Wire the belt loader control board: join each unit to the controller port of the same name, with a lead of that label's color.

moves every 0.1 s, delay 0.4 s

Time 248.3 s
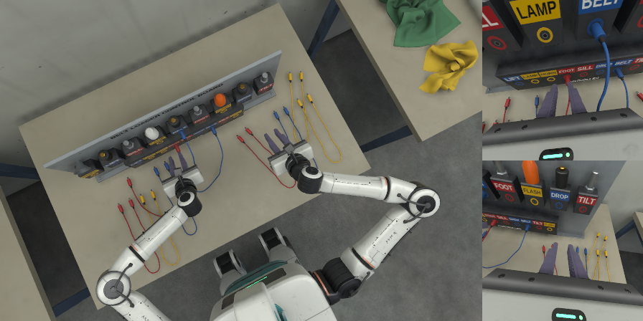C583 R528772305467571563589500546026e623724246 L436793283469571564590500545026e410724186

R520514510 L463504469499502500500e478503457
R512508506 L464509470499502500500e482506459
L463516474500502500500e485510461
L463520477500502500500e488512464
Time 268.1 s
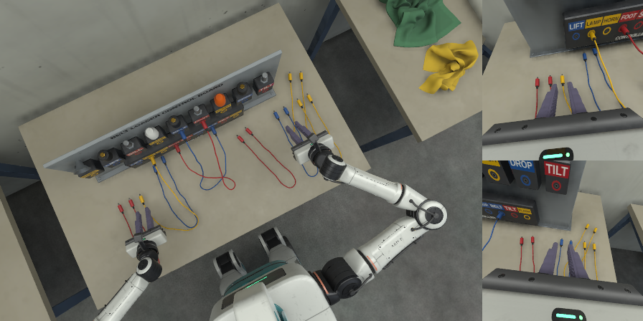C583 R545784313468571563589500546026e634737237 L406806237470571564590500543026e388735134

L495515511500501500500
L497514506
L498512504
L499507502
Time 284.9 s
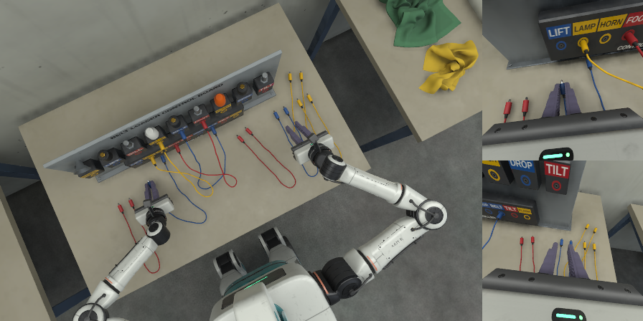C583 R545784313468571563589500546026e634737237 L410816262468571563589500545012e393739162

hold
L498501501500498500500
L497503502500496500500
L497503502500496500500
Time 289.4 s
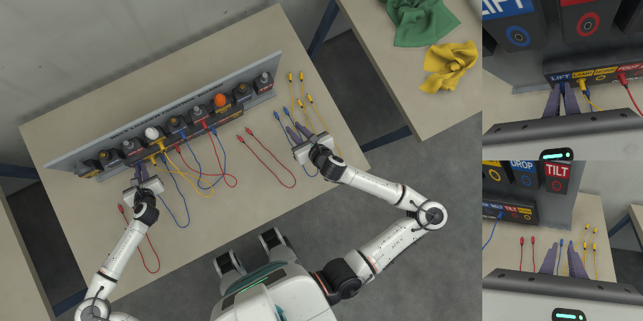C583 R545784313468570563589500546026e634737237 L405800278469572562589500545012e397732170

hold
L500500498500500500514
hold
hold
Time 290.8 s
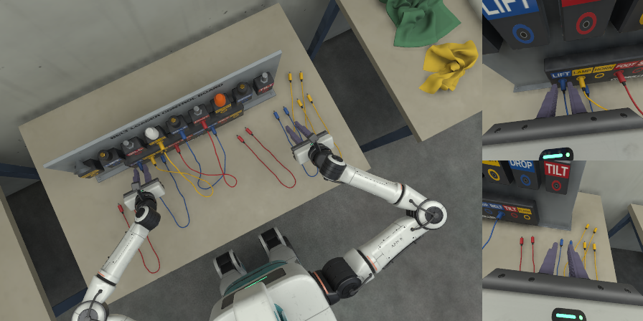C583 R545784313468571563589500546026e634737237 L408796272468570564589500545026e395729165

L532519491
L526526506
L519527516
L511525519
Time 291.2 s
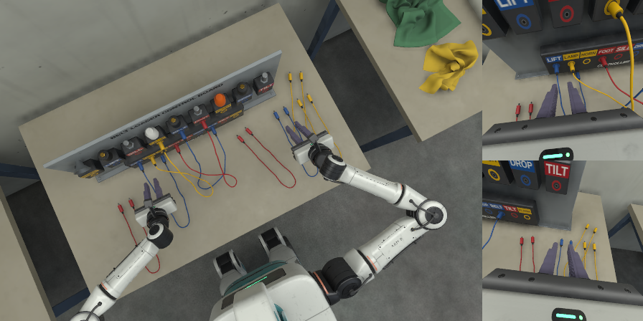C583 R545784313468571563589500546026e634737237 L422797259468570563589500545026e395728163

L504522519e510511518
L498519517e507508512
L496516515
L497512510
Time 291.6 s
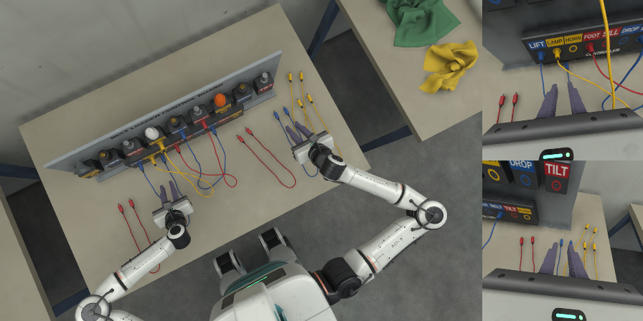C583 R545784313468571563589500546026e634737237 L430807263468571563589500545026e399734175

hold
hold
hold
hold
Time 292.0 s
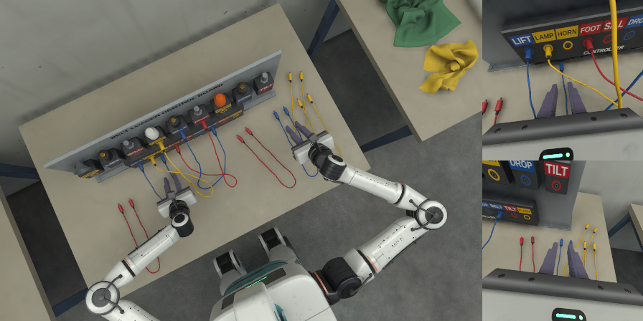C583 R545784313468571563589500546026e634737237 L430815270468571563589500545026e402738179

L495500509
L490501519
L489501524
L489501524
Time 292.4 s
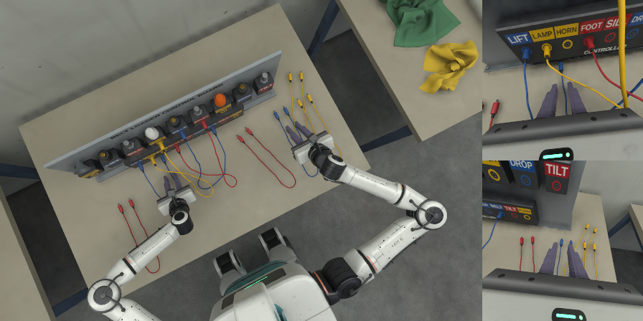C583 R545784313468571563589500546026e634737237 L429815271468571563589500545026e402738179

L489501523e508500510
L489502521
L491504518
L494507513
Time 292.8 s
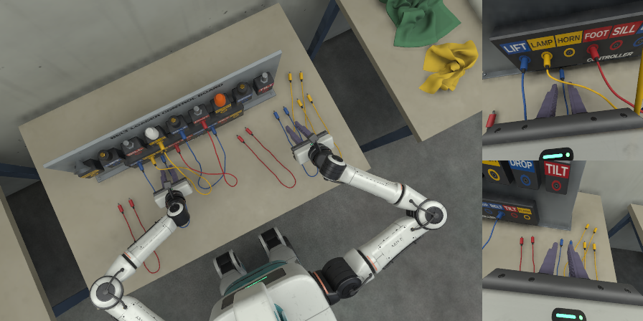C583 R545784313468571563589500546026e634737237 L425816280468571563589500545026e404739182

L497504507
L499501502
hold
L499500500500500500490
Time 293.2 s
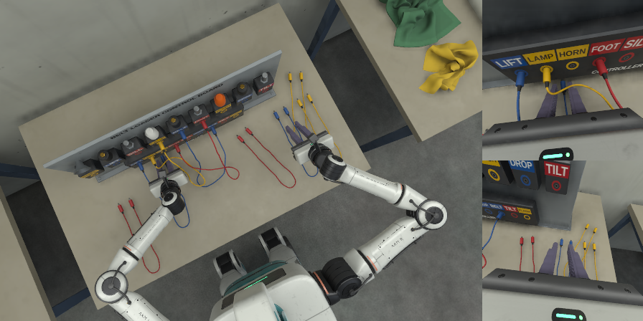C583 R545784313468571563589500546026e634737237 L421818288468571563589500545026e407741186

L499500500500500500490
L500500500500500500490
L500500501500500500490
L500501501500500500492
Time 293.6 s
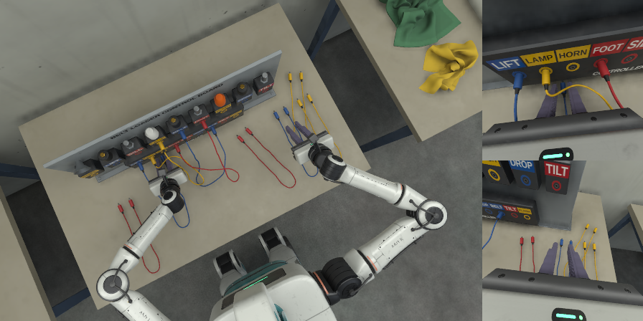C583 R545784313468571563589500546026e634737237 L421818288468571563589500545026e407741186

L500501500500500500493
L500501500500500500494
L500501500500500500494
hold
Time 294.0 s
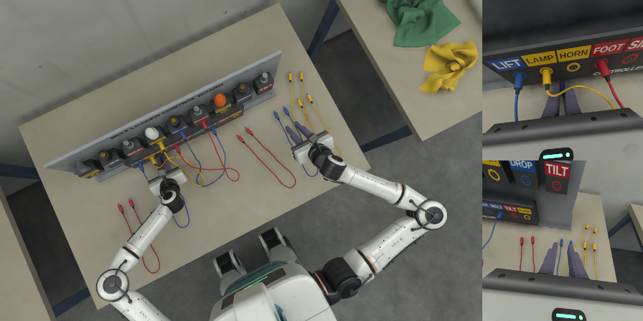C583 R545784313468571563589500546026e634737237 L420818288468570563589500545012e407741186

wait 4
L505498490
L510495480
L514494473e493491491
L515495468
L515495465
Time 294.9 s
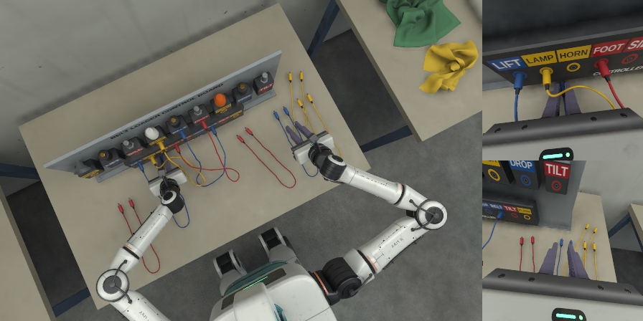C583 R545784314468571563589500546026e634737237 L421818286468570563589500545012e406741185

L513491465
L507483466
L502474468e489482479
L499464474e491477479
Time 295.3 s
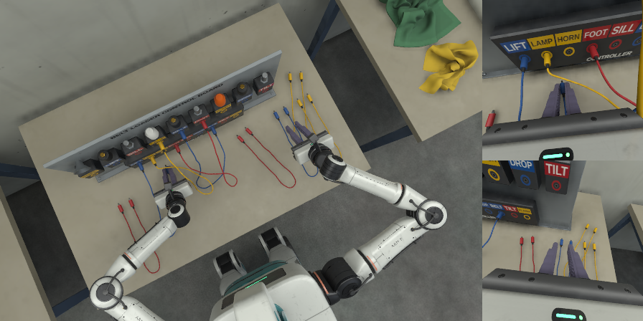C583 R545784313468571563589500546026e634737237 L429815271468570564589500545012e402738179

L498458482e494475481
L497453492e497475484
L496450499e500474486
L496448502
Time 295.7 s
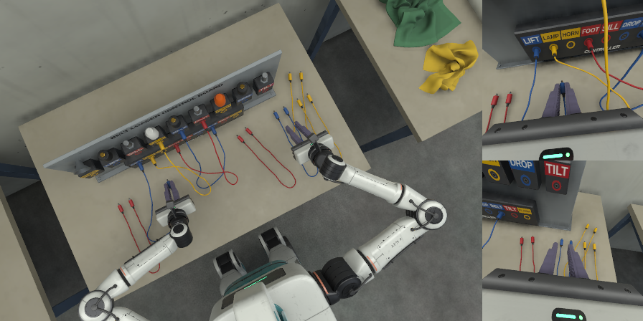C583 R545784313468571563589500546026e634737237 L430804259468570564589500545012e397732171

L495448501
L491451499
L484457496
L470473495e493495474
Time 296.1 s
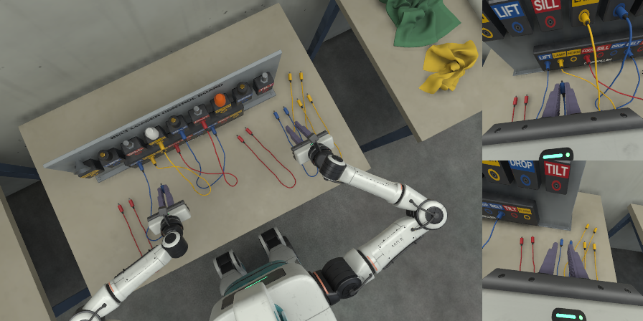C583 R545784313468571563589500546026e634737237 L428780257468571563589500545012e397721164

L458489497e490504471
L455496508
L458496519
L468498524
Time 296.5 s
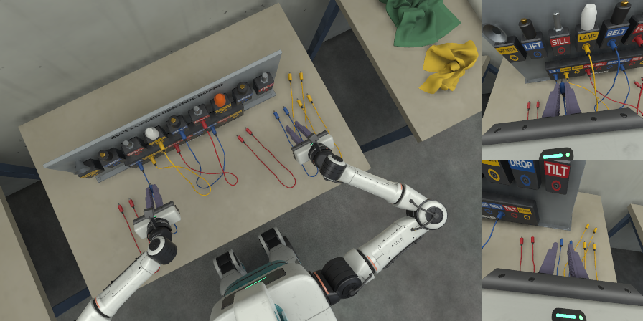C583 R545784313468571563589500546026e634736237 L419765256468571563589500545012e395716155

L478501523
L486503520
L491505516
L496503509
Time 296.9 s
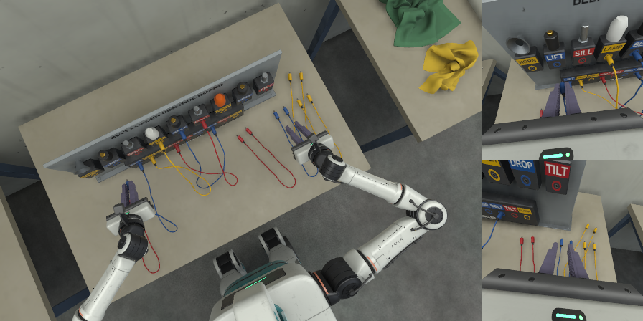C583 R545784313468571563589500546026e634737237 L404764262469571563589500545012e393719151

L498501503
hold
hold
hold
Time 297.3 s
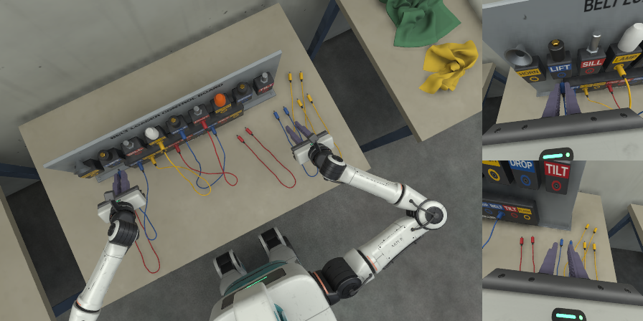C583 R545784313468571563589500546026e634737237 L399765269468571563589500545012e394720156

L499500504
L497499508
L496500510
L495500509e504496507
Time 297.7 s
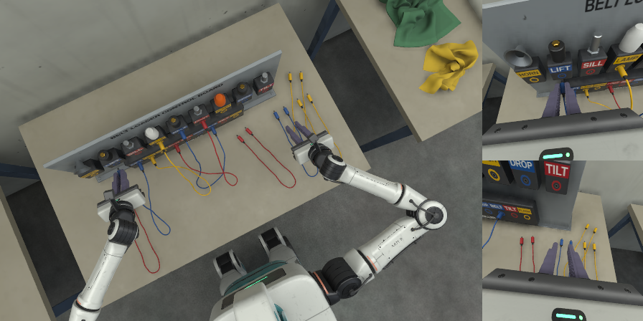C583 R545784313468571563589500546026e634737237 L399765269468570563589500545012e394720156

L495500509e504496507
L495499509
L494499509
L494500510
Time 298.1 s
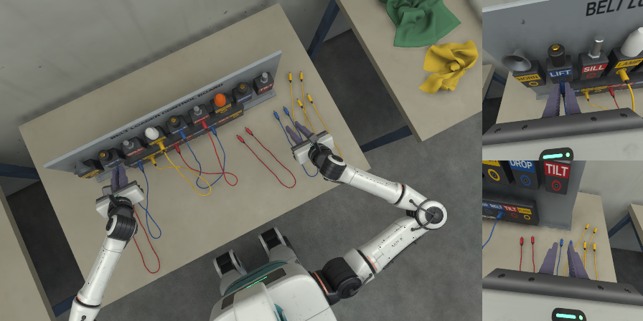C583 R545784313468571563589500546026e634737237 L397765272468571563589500545012e395720158

L494500510
L495500507
L498500501
L500499497
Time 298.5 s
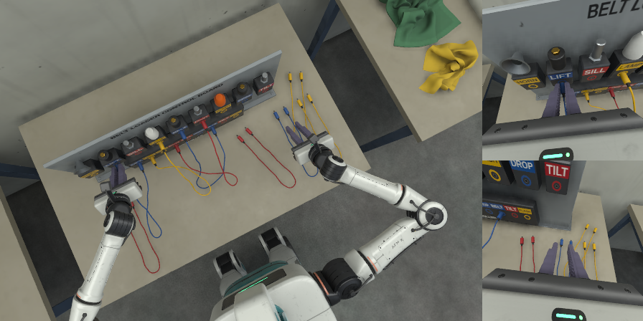C583 R545783313468570563589500546026e634737237 L397765274469572562589500545012e396719160

L501499497
L501499497
hold
hold
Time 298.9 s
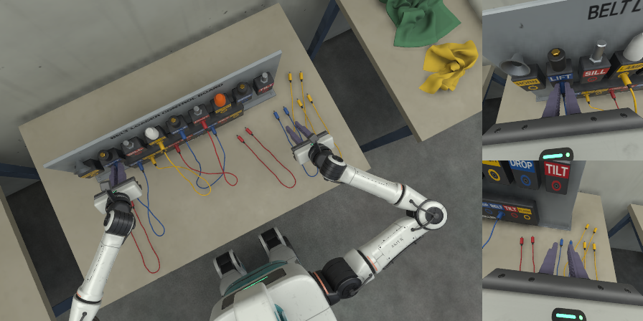C583 R545784314468571563589500546026e634737237 L396765274468570564589500545012e396720160

hold
hold
L500499499500500500500
hold
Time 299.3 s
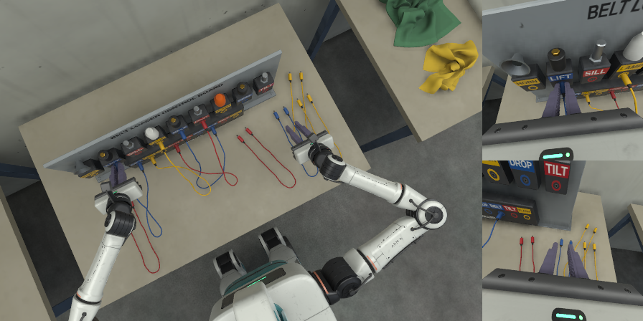C583 R545784314468571563589500546026e634737237 L396765274468570564589500545012e396720159

hold
hold
L500500500
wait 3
L500500500500500500514
hold
hold
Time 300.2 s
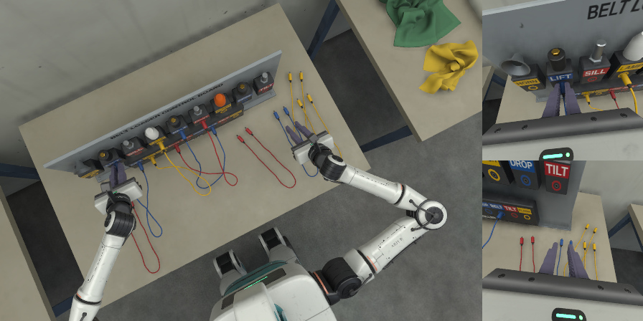C583 R545784313468571563589500546026e634737237 L396765274468570564589500545012e396720160

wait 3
L501499498
L505491488499499500500
L510484477
L514487466
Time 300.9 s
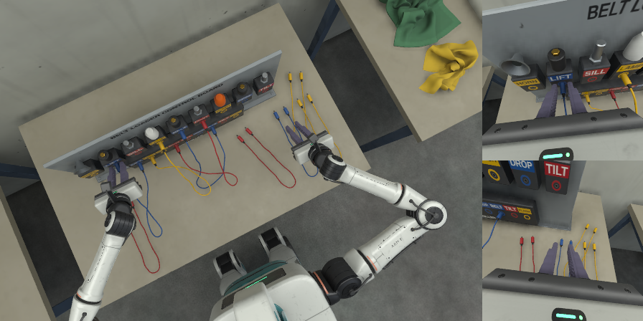C583 R545784313468571563589500546026e634737237 L396765274468570564589500545026e396720160

L516497459
L515508455
L509514454e491509463
L492516457e492514458
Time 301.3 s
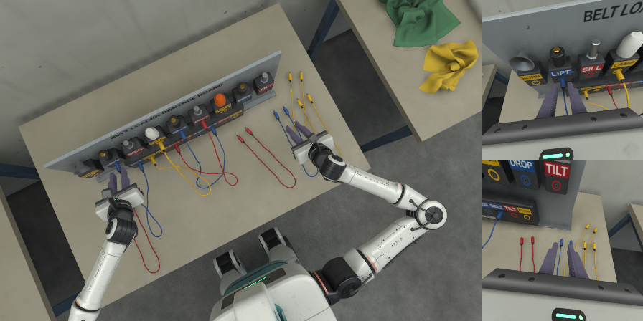C583 R545784313468571563589500546026e634737237 L401761265468570563589500546026e394718153

L476518464e493520456
L479532475e495523467
L490546484e496522479
L496552488e497520486
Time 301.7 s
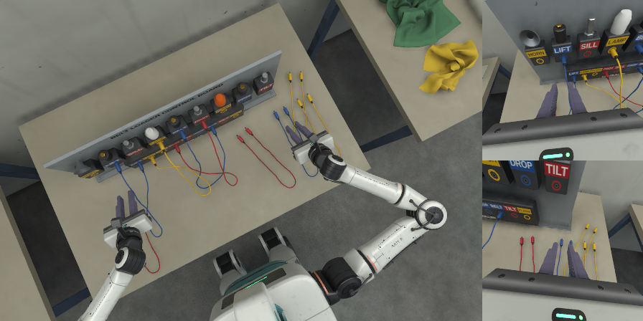C583 R545784313468571563589500546026e634737237 L402766244467570563589500546026e391722137

L497552489e498518490
L498551489e499515493
L499547490
L499536492
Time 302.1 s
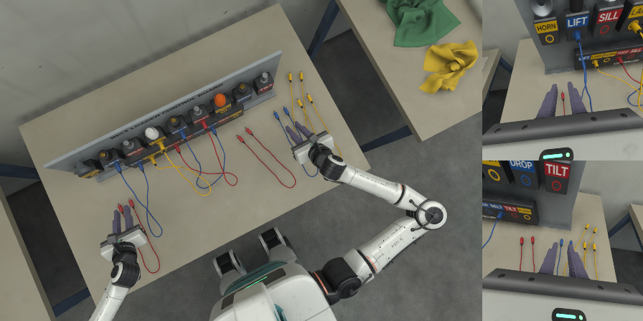C583 R545784314468571563589500546026e634737237 L397783237468571563589500545026e389732126

L500525494
L500512497
hold
L500500500
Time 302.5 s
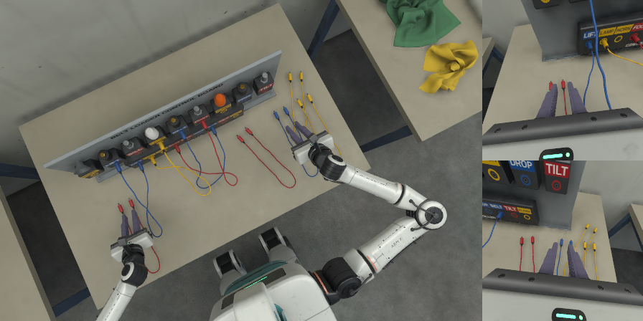C583 R545784313468571563589500546026e634737237 L397804233468571563589500546026e389738124

hold
L499501502
L496505508500501500500
L493510515
L491514519500501500500
L490516520500501500500
